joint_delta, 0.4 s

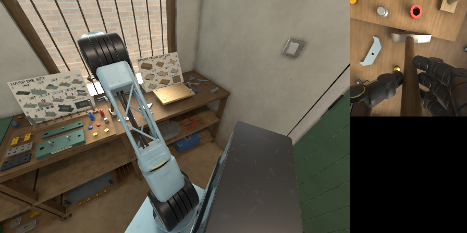R joints 24 36 -6 71 2 71 -7, 757 -367 181, 1 -3 -100, 93 -38 2, 20, tips 0 -20 175, 30 14 176, 0 24 178, -30 16 177. Torso joints 313. Base. Head -61 42. Camera -19 129 691, 36 -65 -67, -88 -48 0

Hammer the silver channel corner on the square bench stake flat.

R509510506475510534491486t500503499i500502501m500493498r500502500 B500500500
